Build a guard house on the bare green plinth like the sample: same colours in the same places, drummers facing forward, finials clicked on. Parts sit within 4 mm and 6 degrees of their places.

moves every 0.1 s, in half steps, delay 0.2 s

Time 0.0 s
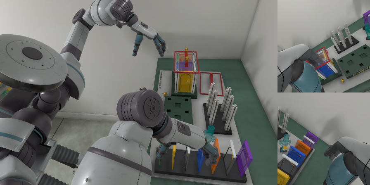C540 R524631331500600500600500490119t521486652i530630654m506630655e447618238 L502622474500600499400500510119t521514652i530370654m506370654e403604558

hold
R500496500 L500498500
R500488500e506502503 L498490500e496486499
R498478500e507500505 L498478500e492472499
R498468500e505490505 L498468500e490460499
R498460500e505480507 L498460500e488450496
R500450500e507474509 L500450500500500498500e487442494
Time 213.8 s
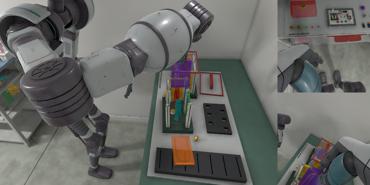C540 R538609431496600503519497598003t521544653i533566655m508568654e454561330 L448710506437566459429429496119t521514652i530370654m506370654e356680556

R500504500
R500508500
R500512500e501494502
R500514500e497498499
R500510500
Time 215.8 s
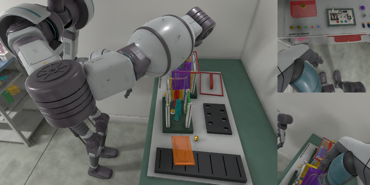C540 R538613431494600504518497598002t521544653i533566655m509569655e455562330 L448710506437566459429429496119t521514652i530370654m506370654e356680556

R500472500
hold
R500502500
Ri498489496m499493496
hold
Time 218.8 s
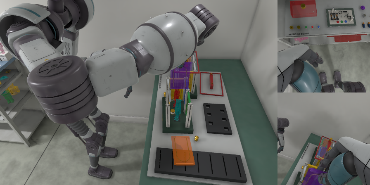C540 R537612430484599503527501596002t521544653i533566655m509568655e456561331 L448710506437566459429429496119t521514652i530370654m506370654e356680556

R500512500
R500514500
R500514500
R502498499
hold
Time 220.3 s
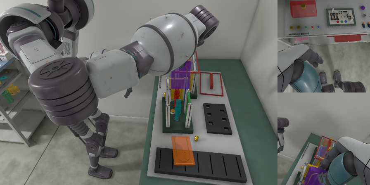C540 R537611430484599503527501596000t521546653i533563654m509566654e456561331 L448710506437566459429429496119t521514652i530370654m506370654e356680556

hold
hold
R500498500503500501500
R502498499505502502500
R502500499505502502500
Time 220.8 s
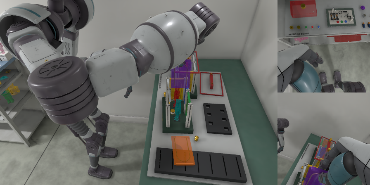C540 R537610430484599503527501596000t521546653i533563654m509566654e456561331 L448710506437566459429429496119t521514652i530370654m506370654e356680556

R502502499505502502500
R502502499505502502500
R504500499505502502500
R502498499505502502500
R502502499
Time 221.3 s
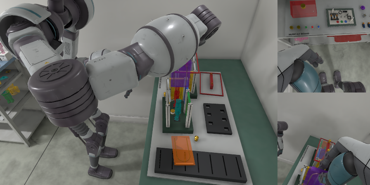C540 R538610430482598508528497596000t521546653i533563654m509566654e456563331 L448710506437566459429429496119t521514652i530370654m506370654e356680556

R500508500
R500512500
R500512500
R500510500
R500510500e500498500
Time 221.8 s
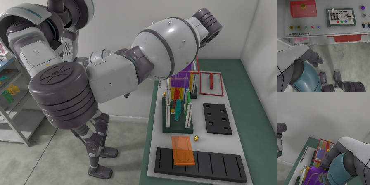C540 R538611430481598510529496596000t521546653i533563654m509566654e455564331 L448710506437566459429429496119t521514652i530370654m506370654e356680556

R500512500e500498500
R500512500
R500512500
R500512500
R500510500
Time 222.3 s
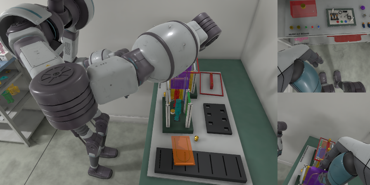C540 R538615430482598510529496596000t521546653i533563654m509566654e455565330 L448710506437566459429429496119t521514652i530370654m506370654e356680556

R500510500
hold
R502500499
hold
R502502499
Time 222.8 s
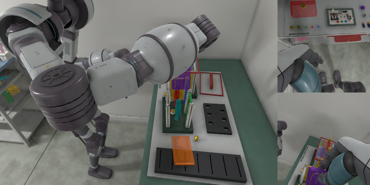C540 R538616430482598510529495596000t521546653i533563654m509566654e455566330 L448710506437566459429429496119t521514652i530370654m506370654e356680556

hold
hold
hold
R502500499i499492497m499494497
R502486499
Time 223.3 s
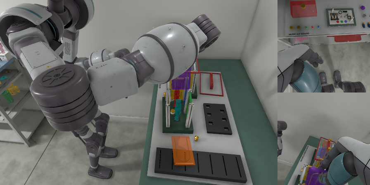C540 R538616430482598510529495596000t521546653i533563654m509566654e455566330 L448710506437566459429429496119t521514652i530370654m506370654e356680556

R500474500
R498476501
hold
R500500500
hold
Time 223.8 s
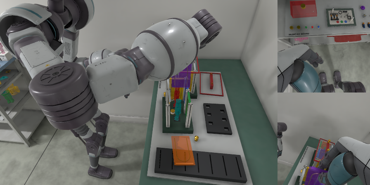C540 R538612430482598510529496596000t521546653i534563655m508566654e455564330 L448710506437566459429429496119t521514652i530370654m506370654e356680556

hold
hold
hold
R500500500499500503500
R500500500499498503500
R501502502499496503500
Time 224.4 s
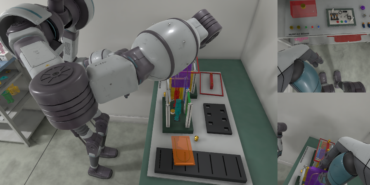C540 R538612430481598510529496596000t521546653i534563655m508566654e455564330 L448710506437566459429429496119t521514652i530370654m506370654e356680556

R500502500498496505500
R500500500498498505500
R501498502497498503500
R499500503497498503500
R498502501497498503500
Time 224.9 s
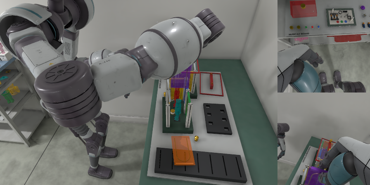C540 R538612430478597508527498596000t521546653i534563655m508566654e457564332 L448710506437566459429429496119t521514652i530370654m506370654e356680556

R500506500499498503500
R500510500
R500512500
R499510498
R500510500
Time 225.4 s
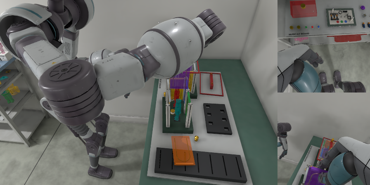C540 R538613430475597506525500597000t521546653i534563655m508566654e459564333 L448710506437566459429429496119t521514652i530370654m506370654e356680556

R500512500
R500512500e500498500
R500512500
R500510500
R500512500
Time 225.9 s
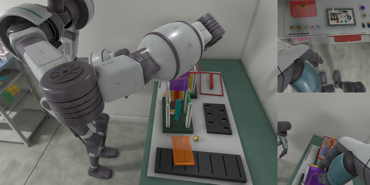C540 R538616430475597506525500597000t521546653i534563655m508566654e459565333 L448710506437566459429429496119t521514652i530370654m506370654e356680556

R500512500
R500510500t502514495
hold
hold
hold
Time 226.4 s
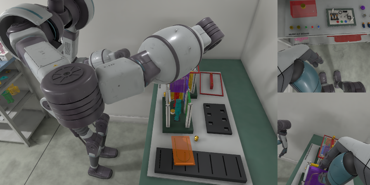C540 R538619430476597506525500597000t521546653i534563655m508566654e459567333 L448710506437566459429429496119t521514652i530370654m506370654e356680556

R500522500
R500548500
R500568500e503526501
R501574497e500526500
R499580496e500530500
R499578498e500532500
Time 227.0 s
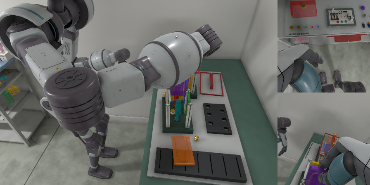C540 R538627431476597507525500597000t521547652i534564655m508566654e459570333 L448710506437566458429429496119t521514652i530370654m506370654e356680556

R499576498e503532503
R499572498e501532504
R499564498e501528504
R500550500e501522502
R500532500e503514501
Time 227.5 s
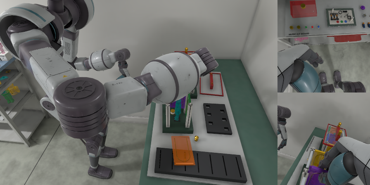C540 R538647430475597506525500597000t521546653i534564655m508566654e460578334 L448710506437566459429429496119t521514652i530370654m506370654e356680556

R500516500
R500510500
hold
hold
Rt501510498i498494498m500496498
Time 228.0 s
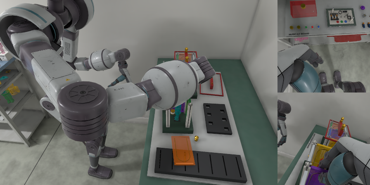C540 R538653430476597506525500597000t522546652i534563655m508566654e460581334 L448710506437566459429429496119t521514652i530370654m506370654e356680556

R502508499t500503499i499498499m500498499
Rt500499500i500501500m499500500
Rm500501500
R499500498i500501500m500501500
R500494500t500500499i500501500m500501500
R500490500t500497500i500503500m500503500
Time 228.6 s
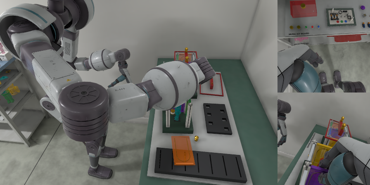C540 R538654430475597506525500597001t522544653i534564655m508567654e461582334 L448710506437566459429429496119t521514652i530370654m506370654e356681556

R500488500t500494500i500508499m500506499
R500484500i500509500m501506500
R501480502t500498500
R501476502
R499474503t500502501i499501500
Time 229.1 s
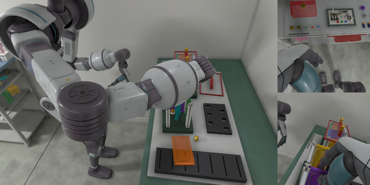C540 R538652430476597506525500597012t521540653i534572654m508574654e460581334 L448710506437566459429429496119t521514652i530370654m506370654e356680556

R498472501
R500474500e500484500
R501484502e500486500
hold
R500502500
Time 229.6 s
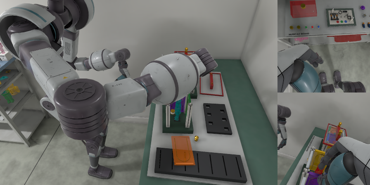C540 R538645431476597506525500597013t521541654i533575655m509575654e460578334 L448710506437566458429429496119t521514652i530370654m506370654e356680556

hold
hold
hold
R499490498501514497500t500497500i500503500m500503500
R497480497500526496500t500493500i500507500m500507500
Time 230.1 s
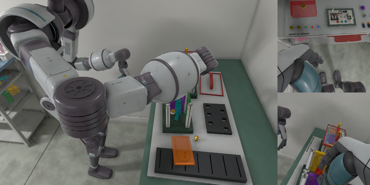C540 R538644431476597506525500597013t521541654i533575655m509575654e460577334 L448710506437566459429429496119t521514652i530370654m506370654e356680556

R493474494500532496500
R491478493498532494500t500495500
R491482488498532494500e460470473
R491484486498532494500
R487488483498532494500
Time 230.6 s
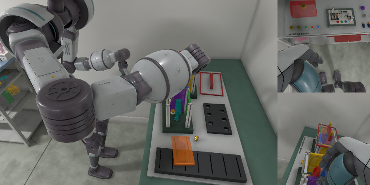C540 R537640430480598510545500589026t521535654i533581655m509582654e453573329 L448710506437566458429429496119t521514652i530370654m506370654e356680556

R485492482498532494500
R484494480498532494500
R484498480499532496500
R484498480497532497500e466480485
R485500482496532495500e466480485
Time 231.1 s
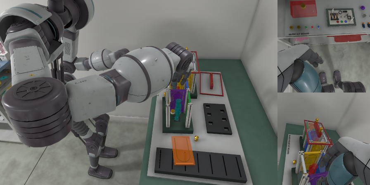C540 R534637426488598513569499572028t521534654i533582655m509582655e442567322 L448710506437566458429429496119t521514652i530370654m506370654e356680556

R485500482496532495500
R483502483497532497500
R485500482495532498500
R487498482495532498500
R487500482495532498500
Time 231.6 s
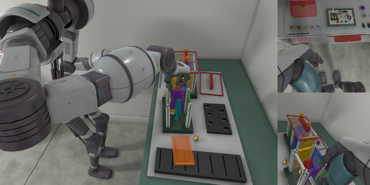C540 R530637421495599513587498548028t521534654i533582655m509582655e433564318 L448710506437566458429429496119t521514652i530370654m506370654e356680556

R485500482495532498500
R485500482495532498500e490498497
R485502482495532498500e496496500
R485504484493532498500
R488508485493532498500
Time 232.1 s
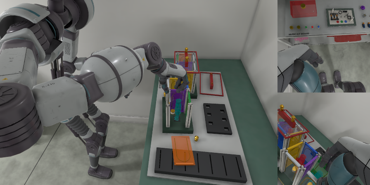C540 R526637416500600509598498521028t521534654i533582655m509582655e428565316 L448710506437566458429429496119t521514652i530370654m506370654e356680556

R491510488493532498500
R495518491494530500500
R497514499496518501500
R500506500498506501500
R500500500
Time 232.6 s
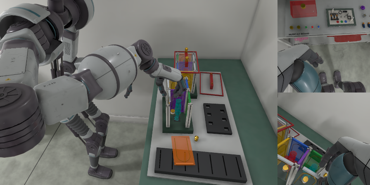C540 R524639412504600504600496492028t521534654i533582655m509582655e431566317 L448710506437566459429429496119t521514652i530370654m506370654e356680556

hold
hold
hold
R502508510
R501514519
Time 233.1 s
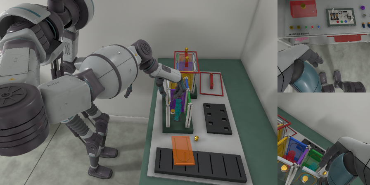C540 R524640412504600503599497489028t521534654i533582655m509582655e432566317 L448710506437566459429429496119t521514652i530370654m506370654e356680556

R502520521
R503520518e524502512
R503522514
R502522510
R500516504
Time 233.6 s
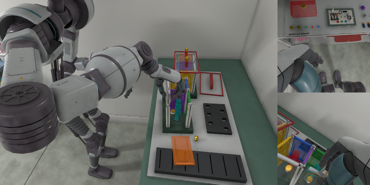C540 R524644416504600503599497489028t521534654i533582655m509582655e436567319 L448710506437566459429429496119t521514652i530370654m506370654e356680556

hold
hold
hold
Rt500504500i500499500m500498500
Rt500507500i500495500m500495500
Rt500507500
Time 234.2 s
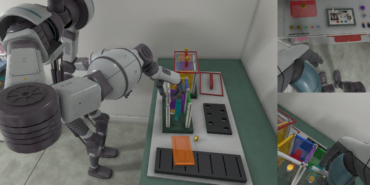C540 R524647417504600503599497489027t521534654i533582655m509582655e438569320 L448710506437566459429429496119t521514652i530370654m506370654e356680556

Rt500506500i500495500m500495500
Rt500505500i500495500m500495500
Rt500505500i500495500m500495500
Rt500505500i500495500m500495500
Rt500506500i500495500m500495500
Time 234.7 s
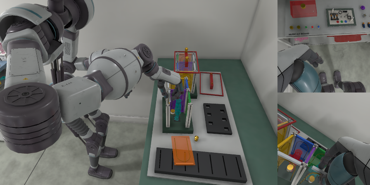C540 R524647417504600503599497489010t522543654i533574655m509574655e438569320 L448710506437566459429429496119t521514652i530370654m506370654e356680556

Rt500500499i500495500m500498500
Rt500502499i500498500
Rt501509497i499497499m500496498
Rt501517495i499495498m500494497
Rt502520494i499493497m499492496
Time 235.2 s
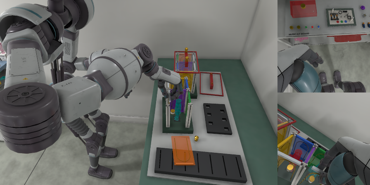C540 R524647417504600503599497489005t521544654i534569655m509571655e438569320 L448710506437566459429429496119t521514652i530370654m506370654e356680556

hold
hold
Ri498492497m500491496
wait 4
R500498500
hold
R501496502
hold
R500494500
hold
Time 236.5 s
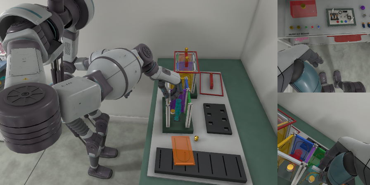C540 R524646417503600503599497489003t521547654i533570655m510570655e438569320 L448710506437566459429429496119t521514652i530370654m506370654e356680556

R500500500
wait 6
R501498502
R501496502
R500494500
R500492500
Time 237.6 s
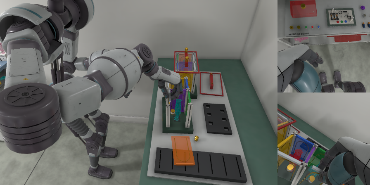C540 R524646417504600503599497489003t521547654i533570655m510571655e438569320 L448710506437566459429429496119t521514652i530370654m506370654e356680556

R501494502498500501500
R502494506496500500500
R501494508496500500500
R502496510496500500500
R500496511496500500500
R501494513496500500500
